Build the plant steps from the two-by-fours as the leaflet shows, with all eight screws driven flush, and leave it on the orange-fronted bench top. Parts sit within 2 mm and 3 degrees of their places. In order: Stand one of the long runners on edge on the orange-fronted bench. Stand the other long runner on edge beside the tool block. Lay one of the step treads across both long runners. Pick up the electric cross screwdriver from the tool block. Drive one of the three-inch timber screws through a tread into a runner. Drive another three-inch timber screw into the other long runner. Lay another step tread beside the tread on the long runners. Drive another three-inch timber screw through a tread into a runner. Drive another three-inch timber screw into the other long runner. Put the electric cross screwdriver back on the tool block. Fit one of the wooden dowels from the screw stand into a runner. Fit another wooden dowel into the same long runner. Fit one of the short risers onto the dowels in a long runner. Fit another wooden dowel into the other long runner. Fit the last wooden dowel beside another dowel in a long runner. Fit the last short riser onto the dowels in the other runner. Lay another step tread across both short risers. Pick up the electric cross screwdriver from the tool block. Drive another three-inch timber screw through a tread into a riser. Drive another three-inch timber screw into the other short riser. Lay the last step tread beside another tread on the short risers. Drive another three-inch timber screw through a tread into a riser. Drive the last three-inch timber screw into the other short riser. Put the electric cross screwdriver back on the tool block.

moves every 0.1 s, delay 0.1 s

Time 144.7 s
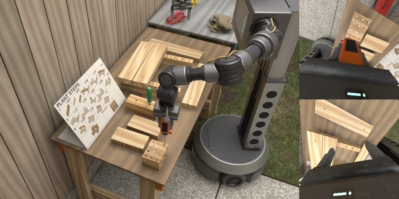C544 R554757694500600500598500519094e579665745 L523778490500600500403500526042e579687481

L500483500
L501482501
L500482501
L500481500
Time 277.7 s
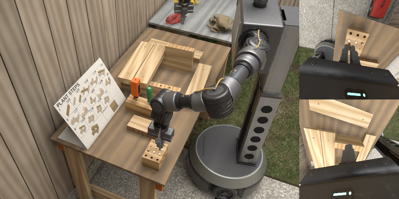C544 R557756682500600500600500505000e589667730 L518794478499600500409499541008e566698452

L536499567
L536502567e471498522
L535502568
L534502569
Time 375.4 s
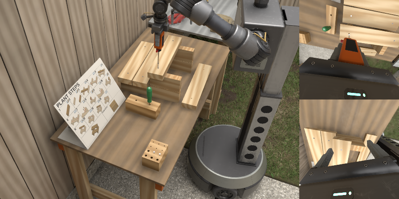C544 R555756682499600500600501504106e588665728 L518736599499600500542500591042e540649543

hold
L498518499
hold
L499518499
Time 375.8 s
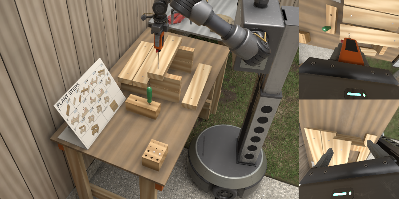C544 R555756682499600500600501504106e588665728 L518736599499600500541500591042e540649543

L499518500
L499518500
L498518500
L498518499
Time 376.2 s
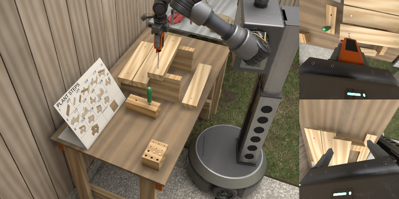C544 R555756682499600500600501504106e588665728 L518737599499600500541500591042e540649543

L498518499
L498519499
hold
hold
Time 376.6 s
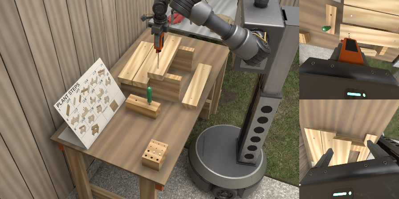C544 R555756682499600500600501504106e588665728 L518737599499600500541500591042e539649543

hold
L499519500
hold
hold
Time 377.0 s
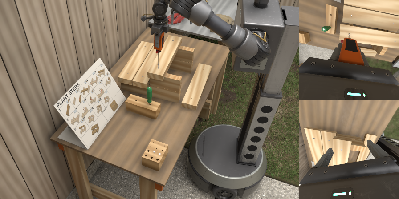C544 R555756682499600500600501504106e588665728 L518738599499600500541500591042e539650543

L498518499
L498519499
hold
hold
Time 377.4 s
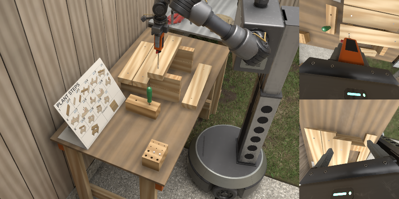C544 R555756682499600500600501504106e588665728 L518738599499600500541500591042e539650543

hold
L498519500
hold
hold
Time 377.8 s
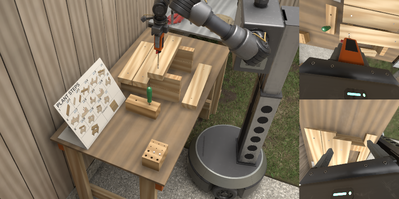C544 R555756682499600500600501504106e588665728 L518738599499600500541500591042e539650543

L499519499
hold
hold
L498519499
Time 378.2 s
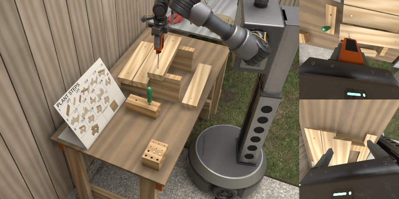C544 R555756682499600500600501504106e588665728 L518739599499600500541500591042e539650543

hold
hold
L498519500
hold
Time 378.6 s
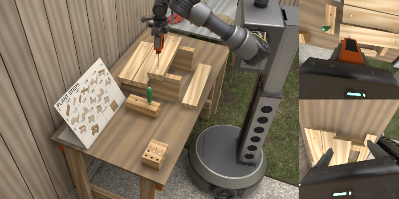C544 R555756682499600500600501504106e588665728 L518739599499600500541500591042e539651543

hold
L499519499
hold
hold
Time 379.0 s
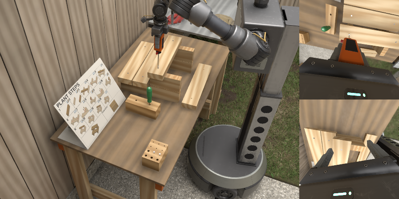C544 R555756682499600500600501504106e588665728 L518739599499600500541500591042e539651543

L498519499
hold
hold
L499519500
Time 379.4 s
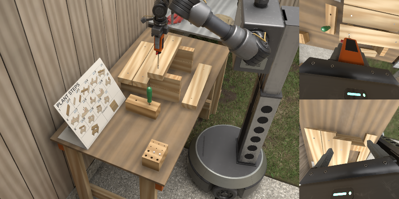C544 R555756682499600500600501504106e588665728 L518740599499600500541500591042e538651543

hold
hold
L498519499
hold
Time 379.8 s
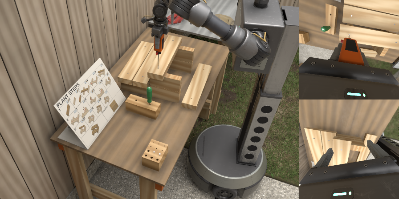C544 R555756682499600500600501504106e588665728 L518740599499600500540500592042e538651543

hold
L499519499
hold
L499519500
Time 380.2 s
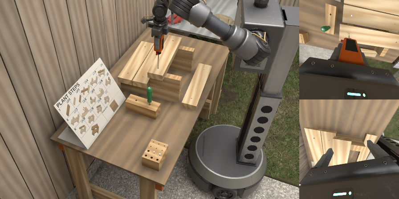C544 R555756682499600500600501504106e588665728 L518741599499600500540500592042e538651543

hold
hold
L498519499
hold
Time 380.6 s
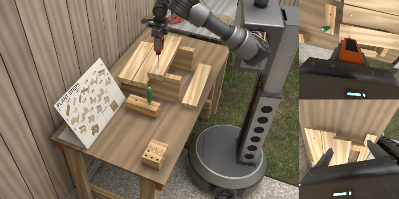C544 R555756682499600500600501504106e588665728 L518741599499600500540501592042e538652543

L498519499
hold
L499519500
hold
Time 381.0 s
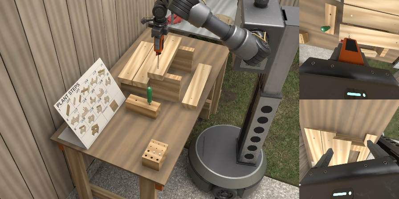C544 R555756682499600500600501504106e588665728 L518741599499600500540500592042e538652543

L499519499
hold
L498519499
hold
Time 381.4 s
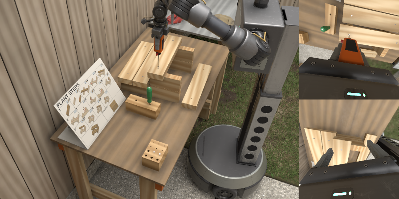C544 R555756682499600500600501504106e588665728 L518742599499600500540500592042e538652543

L498519500
L499519500
hold
hold
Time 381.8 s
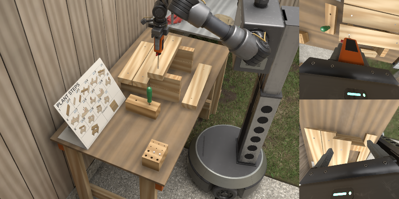C544 R555756682499600500600501504106e588665728 L518742599499600500540500592042e538652543

hold
hold
L498518499
L499519499
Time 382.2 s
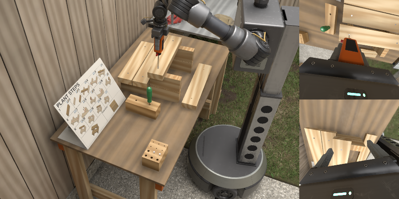C544 R555756682499600500600501504106e588665728 L518742599499600500540500592042e538652543

hold
hold
hold
hold
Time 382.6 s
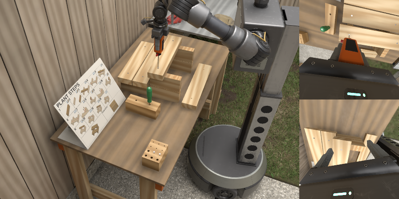C544 R555756682499600500600501504106e588665728 L518742599499600500540500592042e537653543

L498519499
hold
hold
L499519500
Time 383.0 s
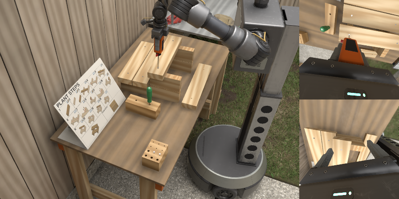C544 R556756682499600500600501504106e588665728 L518743599499600500540500592042e537653543

hold
L499519500
hold
L498519499
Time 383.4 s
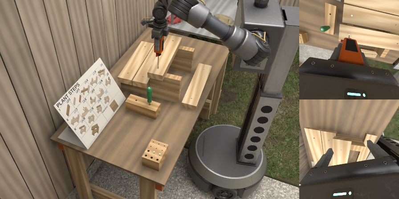C544 R555756682499600500600501504106e588665728 L518743599499600500539501592042e537653544

hold
L498519499
L499519499
hold
